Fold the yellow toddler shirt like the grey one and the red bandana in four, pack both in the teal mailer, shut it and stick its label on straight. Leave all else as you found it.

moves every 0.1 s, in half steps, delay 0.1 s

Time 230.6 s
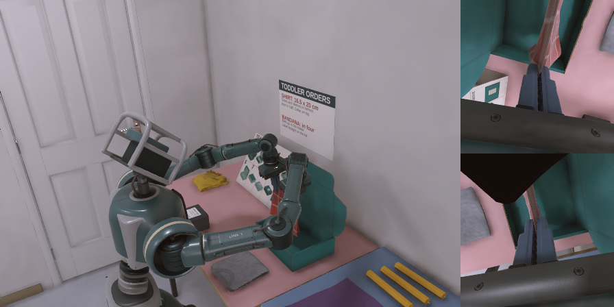C524 R546700570497594533588487546003e523672485 L533700594514599504412514454003e461669622

R510504505504500492500 L510504505504500494500
R520508510508500487500 L520508510508500487500
R526512512509500482500 L526512512509500484500
R527514512510500480500 L527514512510500481500
R528516513512500479500 L528518513512500479500
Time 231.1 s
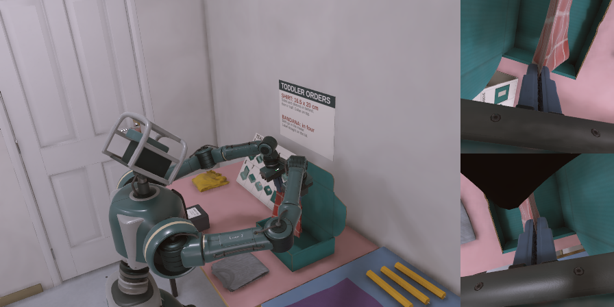C524 R551702572507592538586475545003e523673484 L538702596523597509414525455003e460670623

R528518513514500478500 L528520513513500476500
R528520513513500476500 L528522513513500476500
R527524512511500477500 L526524512512498479500
R525526510510500480500 L524526513510498481500
R523528511509500484500 L523528511509500484500
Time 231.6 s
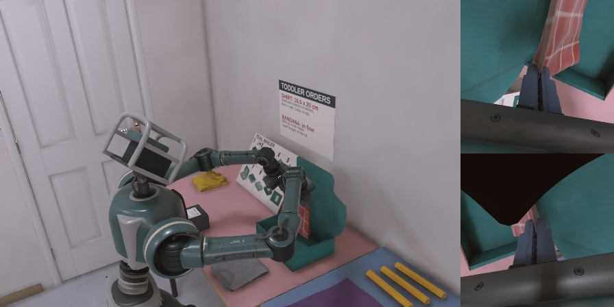C524 R559709576526583549577452541003e524679479 L546709599544588521423548459003e459675627

R520530510508500487500 L520532510508500487500
R520534508508502487500 L519534510508500487500
R517534507508502487500 L516532509508500487500
R515532507506500487500 L513532508506500487500
R515530505504500488500 L513530506505500490500
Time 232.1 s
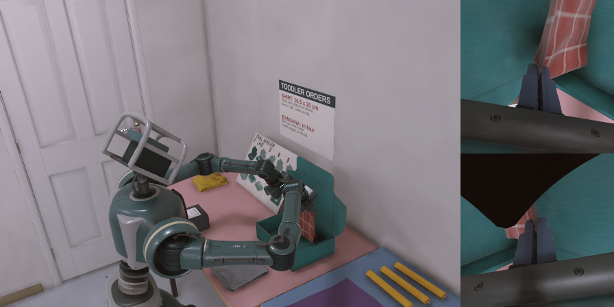C524 R564717578536576554571440537003e524685477 L551717602554580527430561463003e458681628

R510528503503500490500 L508528506506500492500
R504516501502500495500 L505516502
L501506502501500497500
hold
hold
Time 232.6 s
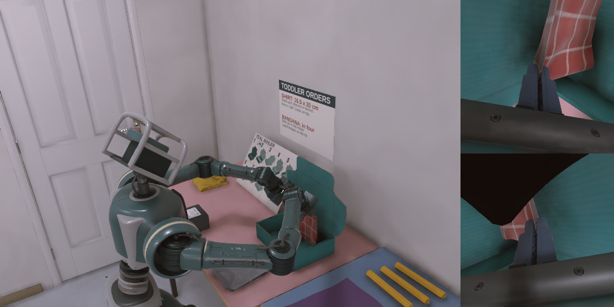C524 R565721579539573556568436536003e523688476 L552721602558577528432564465003e457684628

hold
hold
hold
R502500499
hold
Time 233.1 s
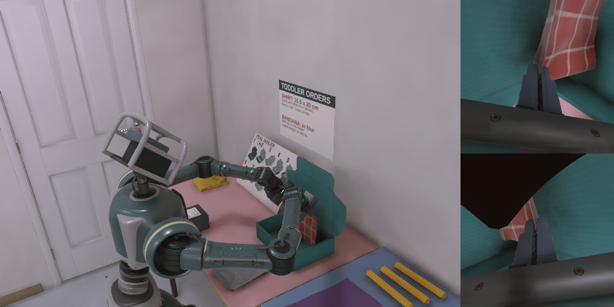C524 R565721579539573556568436536003e523688476 L552721602558577528432564465003e457684628

hold
hold
hold
hold
hold
hold
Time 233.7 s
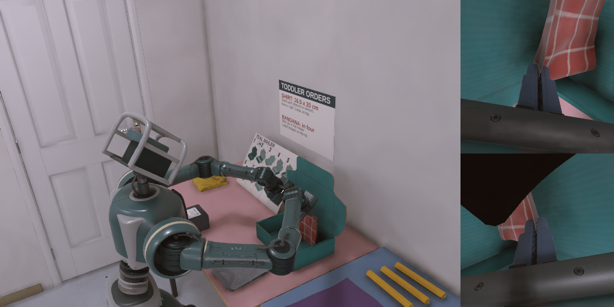C524 R565721579539573556568436536003e523688476 L552721602558577528432564465003e457684628

hold
R513500506 L512500509e506494494
R526500512 L524500515e511490488
R527500512 L525502517
R520502510501500497500 L519504512
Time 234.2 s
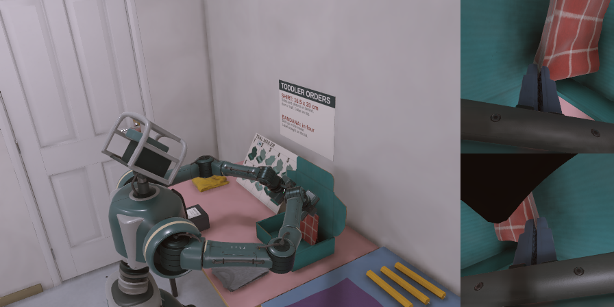C524 R568722580539573555568436536003e523688479 L556722604558577528432564465003e459683627

R512502504 L511502507500498500500
R506508500 L503506503
R501516497 L499514503
R497522497 L496522501
R494520496 L494520500
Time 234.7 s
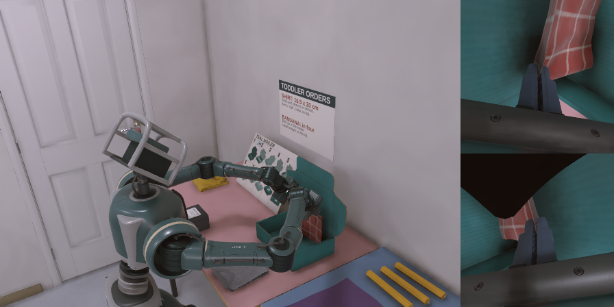C524 R570723581540573556567435536003e523689480 L558723605557577528432564464003e459684626

R494514494 L491514499501500502500
R489508493499502503500 L488508496499500503500
R486506490498502505500 L483506493497500503500
R483504489497500503500 L480504492
R481504488497500503500 L478504491499500504500
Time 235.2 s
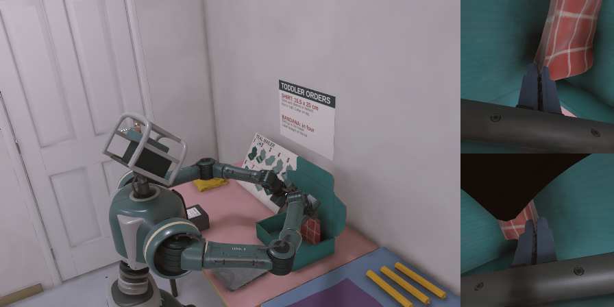C524 R567727580538574555569437536003e523690478 L554727604556578527431562463003e458686627

R478504486 L478504491499498504500
R478506486499500503500 L477504489498498505500
R478506486498500505500 L477504489498500505500
R476506485496500506500 L475504490498500505500
R476504485496500506500 L474506488498500505500
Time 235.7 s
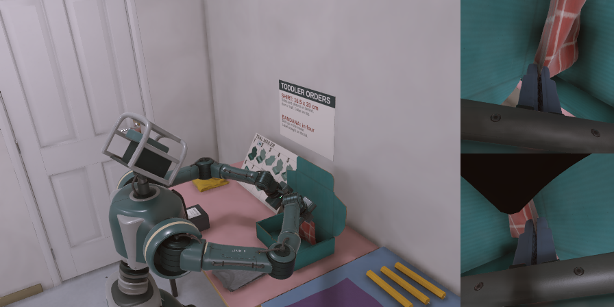C524 R561728577536576554571440537003e523691474 L549728600553581526429559462003e456686629

R476504485498500505500 L474506488498500507500
R476506487498500505500 L475506490498500507500
R478508486496502506500 L477506489498498505500
R481510488496502506500 L480510490498498505500
R481512488498500505500 L480512490498500505500
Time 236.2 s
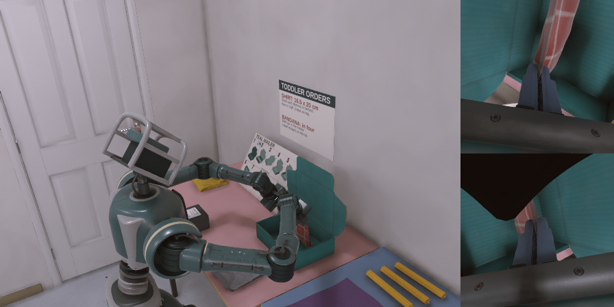C524 R555729573532580551574445539003e523691471 L542729597549584524426555461003e455687631

R483514489498500505500 L482514491498500505500
R484516491 L485514493498500505500
R485520493497500503500 L485518495498500505500
R487520492498500505500 L487518494
L492512496
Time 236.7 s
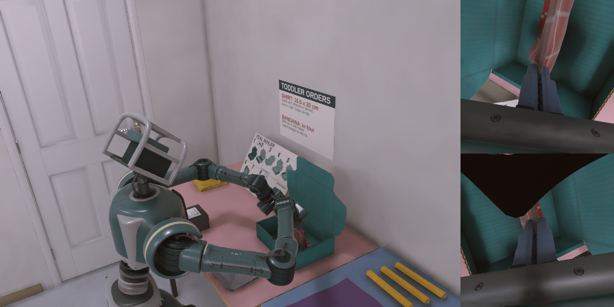C524 R551733571529581550576448540003e522692470 L538733595546586522424551460003e454688631

hold
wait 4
R499502498 L498500501
R497508497 L496506499
R494514496 L493514498
R492518494 L490520497
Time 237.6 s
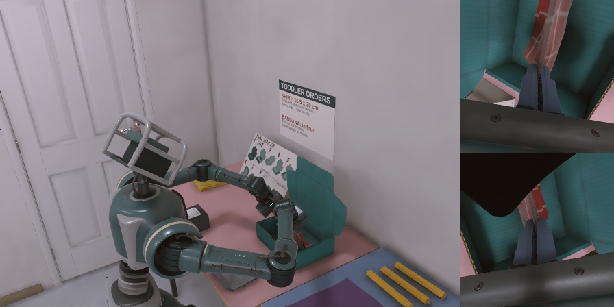C524 R549735571528582550577450540003e522693469 L537735594545586522424550460003e454690632

R491522493 L490520495e497500503
R491524493 L490522495501500502500e498504501
R491524493 L490524497e496510501
R492524494498500501500 L490526497
R494524494 L490524497498500501500
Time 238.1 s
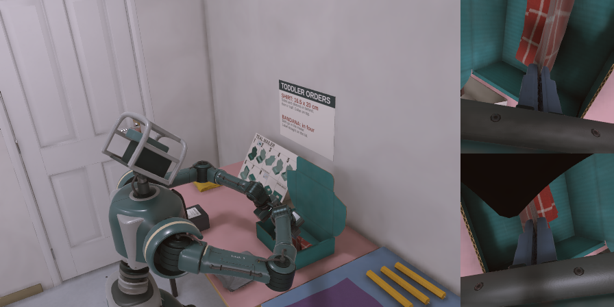C524 R547741569528582550577450540003e521695467 L534741593545587522423550460003e453691632

R494526494 L492524496
R494526494498500501500 L492524496501500502500
R496524495 L492524496501500502500
R498520494 L495522498
R498520494498500501500 L496520499
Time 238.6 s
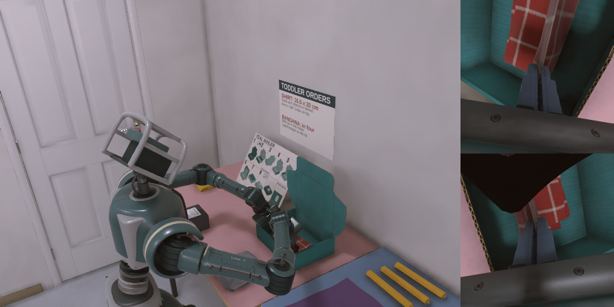C524 R545748568527583549577451541003e520698466 L532748592544587521423549459003e452695632

R499518496 L497518499
L497510499501500502500
R501504497
hold
hold
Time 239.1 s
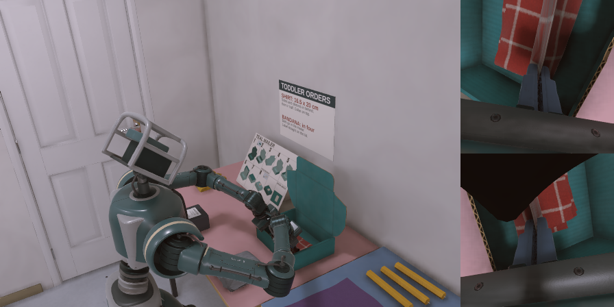C524 R544750568527583549577451541003e520699467 L532750592543588521422548459003e452696632

hold
R499500496496502508500 L496500499496500506500
R494500494492502513500 L493502498494500513500
R490500495491500516500 L491502499493498515500
R490502495490500519500 L489502498491500518500
R490504495490500520500 L488504496490500520500
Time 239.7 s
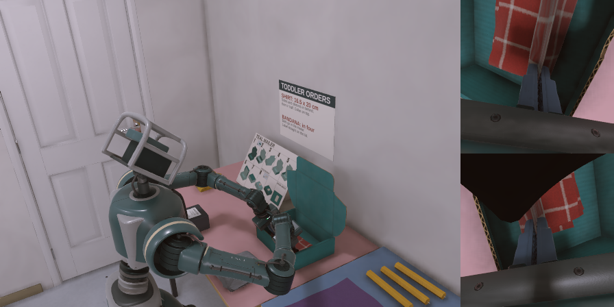C524 R542751567518588544581461543003e521698469 L530751591535592517419539457003e453696631

R490504495488500521500 L490506497488500521500
R490506495488500521500 L490508497488500521500
R490508497488502521500 L489508498490500520500
R492510496490502520500 L491510499491500518500
R492512496491500518500 L491514499491500518500
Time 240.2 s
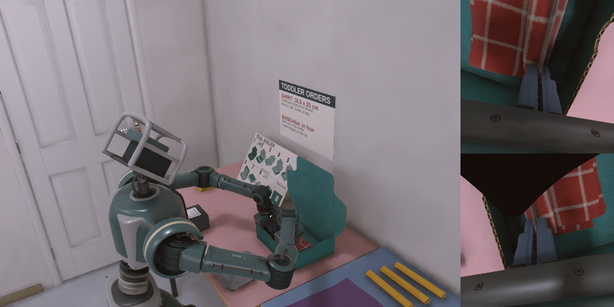C524 R540753566501594535587482545003e521698474 L527753590517598507413519454003e455697628

R494516496491500516500 L493516498491500516500
R495516498491500516500 L494516500493500515500
R495516498492500513500 L494516500493500515500
R495514498493500511500 L496514499494500513500
R497508499 L497510499
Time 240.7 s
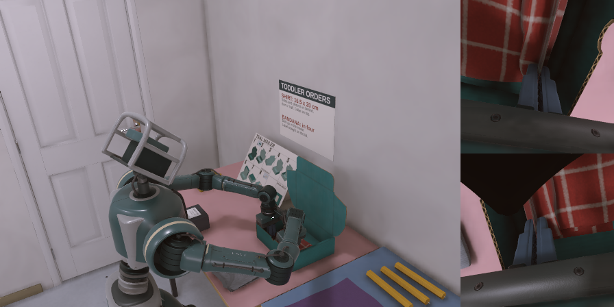C524 R538757566487595528589498546003e521700479 L526757590503600499411502454003e457699625

R500502500499500503500 L498504501499500503500
hold
hold
hold
R508488504499500498500 L506488506502500499500
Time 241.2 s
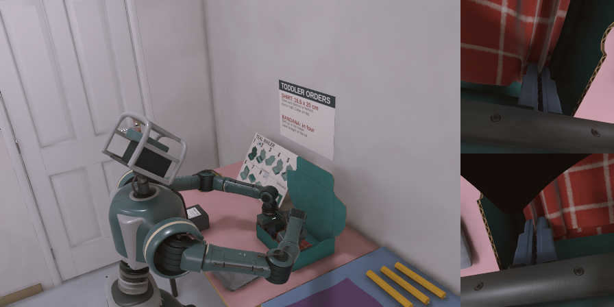C524 R538757566485595527589500546003e521700480 L525758590501600498411500454003e457699625

R515476507501500497500 L514474510
R518468509501500497500 L517468511503498497500
R517466507501500497500 L516466509
R517464507501500496500 L516464509501500497500
R515462507501500496500 L513462508503500497500e506472500
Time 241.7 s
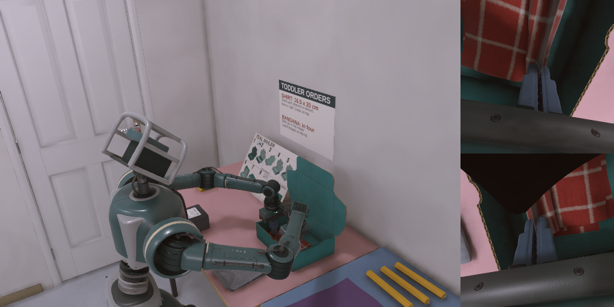C524 R542750568487595529589498546003e522697482 L529750592503600500412503453003e458696624

R510460505501498496500 L509460507503500497500
R507458502 L506458504
R503456501501500497500 L503456503
R502454499 L501454502502500499500
R499450498 L500450500
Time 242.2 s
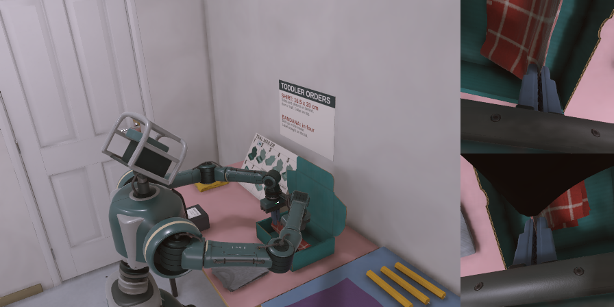C524 R544737569490595530588494547003e523690482 L531738593505600501412505453003e460688624

R499448498 L500448500
R500448500 L500448500
R500448500 L498448501
R500448500 L498446501
R498446501e501468502 L500446500
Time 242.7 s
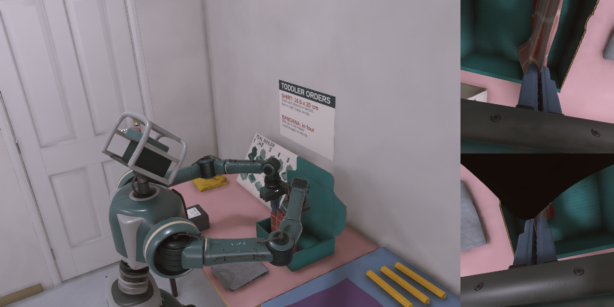C524 R544723569490595530588494547003e524684483 L531723593506600502412506453003e460681624

R497446499 L498448501
R495446498 L495448498
R487446494 L487444494e498466501
R477444489 L477442489e492466507
R469450485 L469450485e486466514
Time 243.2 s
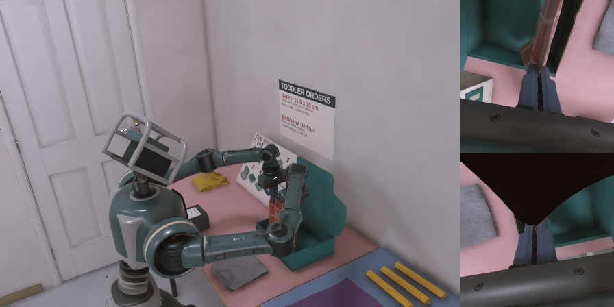C524 R542710568491595530588494546003e524677483 L529710592505600502412506453003e461675624

R462460484 L464462483e483464517
R457480481499500503500 L459480481499500503500e481470519
R454494478498500505500 L454494478497500503500e480480522
R450506478498500507500 L449504476496500506500e482492521
R447510476498500505500 L446508474496500508500
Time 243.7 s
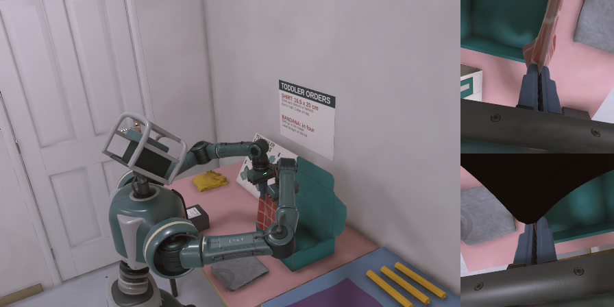C524 R529703562488595529589497546003e524675476 L516703586504600500412504453003e455666630

R454514478498498505500 L454514478
R465522485498498505500 L465524485497500503500
R477540489 L477540489
R485554493 L485554493
R497548497499500503500 L495548498501500502500
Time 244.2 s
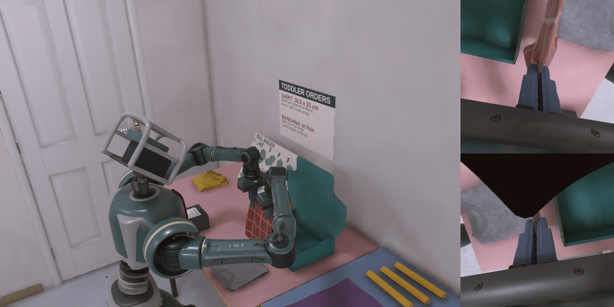C524 R520712558486595527588500547003e523680471 L508712582501600499412500453003e452672634

R508534504 L505532502499500504500
R524520513498500505500 L524520513498500505500
R541512519498500505500 L542514521496500506500
R549510523498500505500 L551512524498500505500
R550512522498500505500 L551510524498500505500
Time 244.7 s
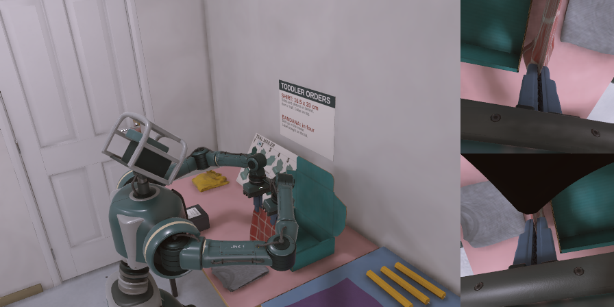C524 R528718562481595525588505547003e524682476 L515718586496600496412495453003e456675630

R545514520497500503500 L544512523
R539516520 L537516521
R534518518 L534520518500500500500e511500483
R531520515 L531520515
R530522513 L528522513
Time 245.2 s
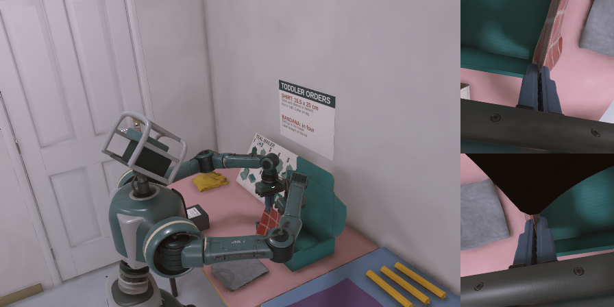C524 R538722567480595524588507547003e524682484 L526722591494600495412493453003e460676625

R527524512 L526524514
R526524512 L526524514
R522522509 L523522511
R513514506 L513514506
hold
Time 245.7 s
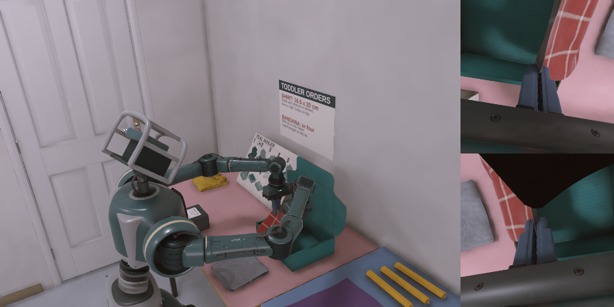C524 R544728570480595524588507547003e523684489 L532728594494600495412493453003e463678620

hold
hold
hold
hold
hold
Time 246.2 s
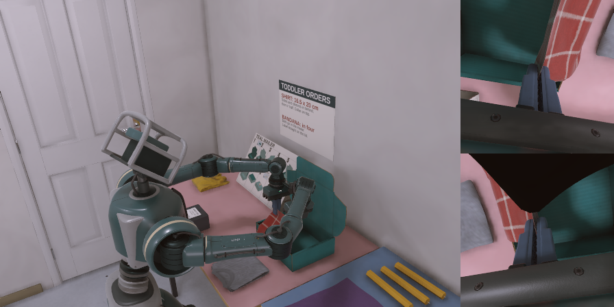C524 R544728570480595524588507547003e523684489 L532728594495600495412493453003e463679620

hold
hold
R507510502 L505510502502500499500
R513520502501500497500 L510520505501500497500
R516526503 L515526505501500497500
R516528503503502497500 L515528505503500497500
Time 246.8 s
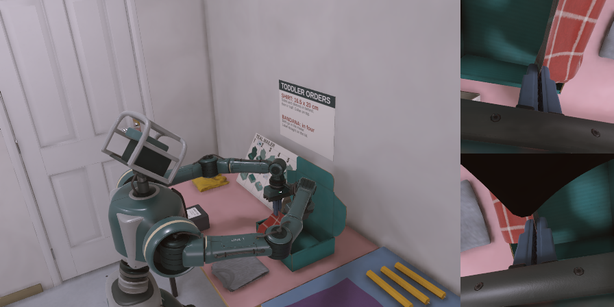C524 R546731570481595525588505547003e523686490 L533731594496600496412494453003e463680619

R514530504502502495500 L515532505503502497500
R516532503501500496500 L515534505502502495500
R517534505502500495500 L515534507502500495500
R517536505502500495500 L515536507502500495500
R517538505502500495500 L515538507504500492500
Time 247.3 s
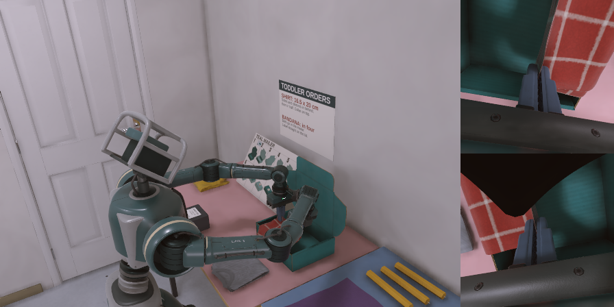C524 R550740572485595527588501547003e522690491 L537740596500600498411499454003e464685616

R517540505504500492500 L515540507504500492500
R515540505505502490500 L513540508504500492500
R517538505505502490500 L515540505506500492500
R517534505505500490500 L515536507507500489500
R517530507505500490500 L516530509507500489500
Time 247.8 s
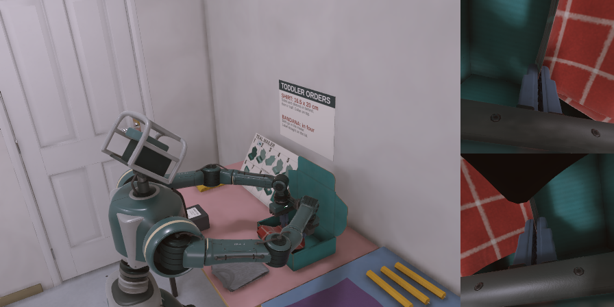C524 R554750574492595531588492546003e521695491 L541751597507600502412507454003e464690615

R520524508506500487500 L519524510506500487500
R522520509507500485500 L521520512508500487500
R522514509507500485500 L521514512508500487500
R522506509506500487500 L520508510508500487500e499496503
R522502509506500487500 L519504512508500487500
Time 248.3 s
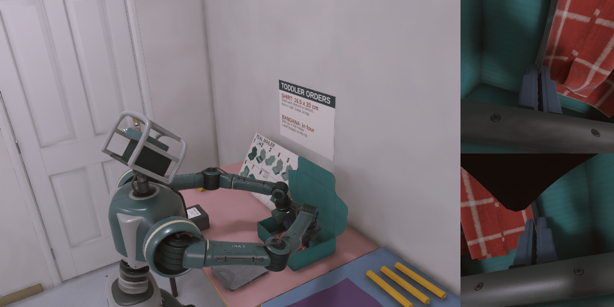C524 R559756576503593537587479545003e521697491 L547756600519598508413521455003e464692616

R522502509508500487500 L519502512506498487500
R520504510506500487500 L519502512506498487500
R520502508504502488500 L519502512507500489500
R518500509505502490500 L517502511507500489500
R517500507505500490500 L516500509506500492500
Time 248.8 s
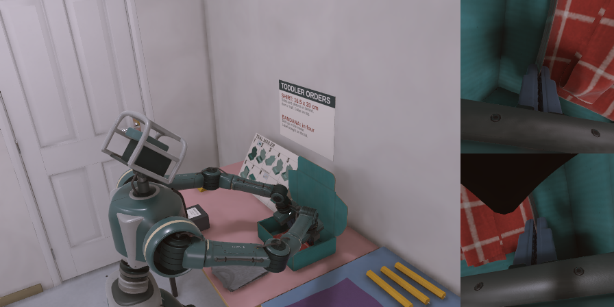C524 R565757579514590542584467544003e520698491 L552757603531594514416534456003e464692616

L509500507502500495500
hold
R502500499
hold
hold
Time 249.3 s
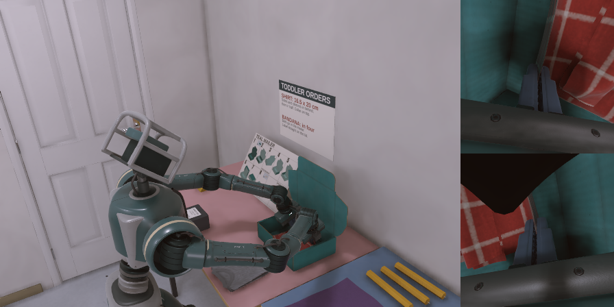C524 R567757580517588544582463543003e520699491 L554757604534593515418537457003e464692616

hold
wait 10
R494490496499500503500 L494488500499500503500
R489478493498500505500 L489478498498498507500
R487470492496502506500 L485470495496498508500
R485468488494502508500 L485468493496500508500
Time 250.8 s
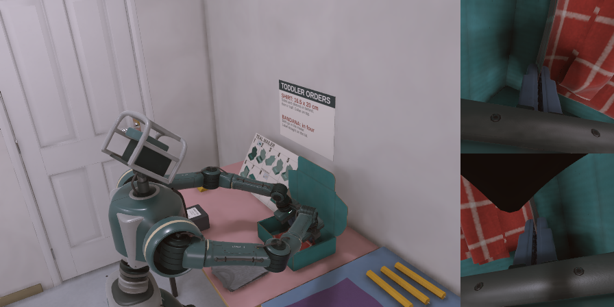C524 R565754579515589543583465544003e521698490 L553754603531594514417534456003e464691616

R481466490495500510500 L481468494497500510500
R480466490495500510500 L478466493495498510500
R479466488495500510500 L478464493495498510500
R478464486493500511500 L478466491496500512500
R476466487491500512500 L475466490495500515500
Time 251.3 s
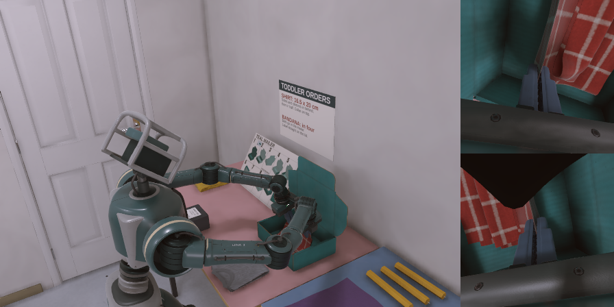C524 R559744576506592538586476545003e522692488 L547744600522597510414524455003e463686619

R476468487492500513500 L475466490492500513500
R474468486494500513500 L473468488492500513500
R474470486494500513500 L473470488494500513500
R474470488494500513500 L475472490494500513500
R474474488494500513500 L477474489494500513500e502480499
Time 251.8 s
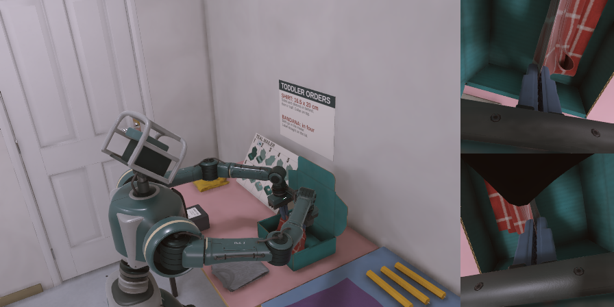C524 R552736573495594533588489546003e523688487 L540736597511599504412511454003e463682620

R479478488493500511500 L477478489496500512500
R481480490494500508500 L480480490497500510500
R487488494496500506500 L488488496
R495496498
hold
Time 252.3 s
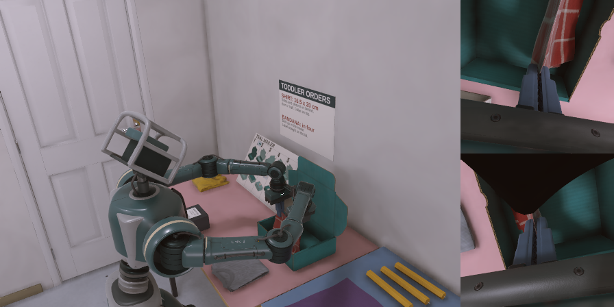C524 R548732571489595529589496546003e523686487 L536732595504600501412504453003e463680620

hold
hold
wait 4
R508506504503500497500 L508506504501500497500
R517512507504500492500 L515512507502500495500
R522514507503500490500 L519516510504500492500
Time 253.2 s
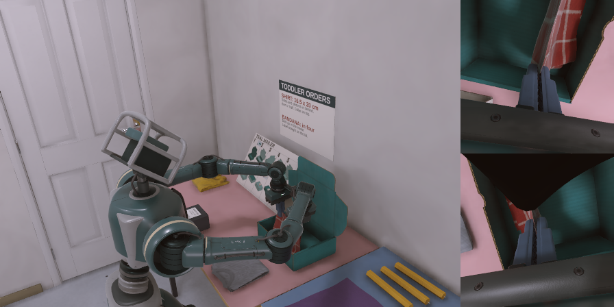C524 R550733572491595531589493546003e523687487 L538733596506600502412506454003e463680620

R520516510505498490500 L519518512505500490500
R523518511507498489500 L521520512507498489500
R525518510507500489500 L523520511506498487500
R525520510506500487500 L524520513506500487500
R523522511506500487500 L522522514506500487500
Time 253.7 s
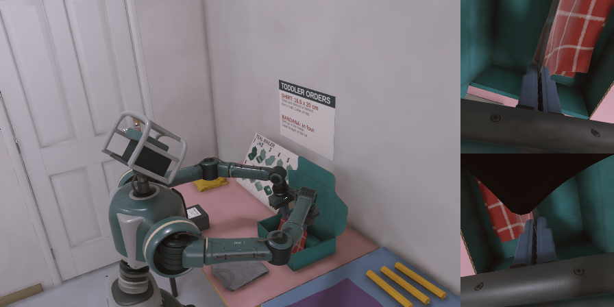C524 R556738575501593536587482546003e523689488 L544738599517598507413518454003e463683620

R523524511506500487500 L522526514506500487500
R523524511506500487500 L522526514508500487500
R523524511507500485500 L522524514508500487500
R523524511507502485500 L521526512508500487500
R522526509506502487500 L519528512506500487500
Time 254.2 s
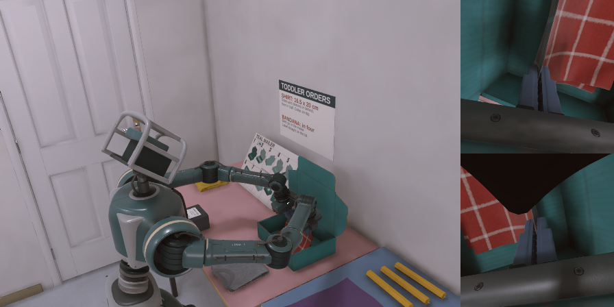C524 R562745578512590542584468544003e522693488 L550745602529595513416532456003e463687619

R520528510506500487500 L519526512506500487500
R518526509506500487500 L517526511507500489500
R517526507507500489500 L514528510507500489500
R515526505506500492500 L513526508506498492500
R515526505504500492500 L512526509504498492500
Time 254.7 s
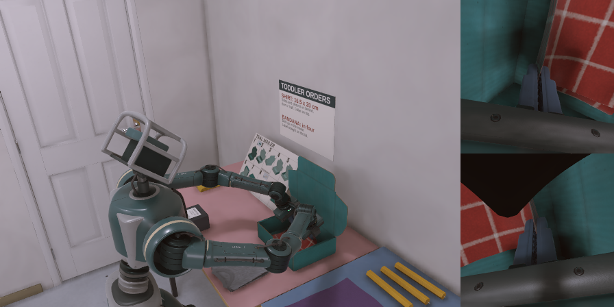C524 R567752580520586546580458543003e521697488 L554752604538591517419541458003e463690619

R514524504504500492500 L511524507504500492500
R510522503502500493500 L508522506504500494500e499504496
R506514500 L503514503503500497500
L501504502
hold
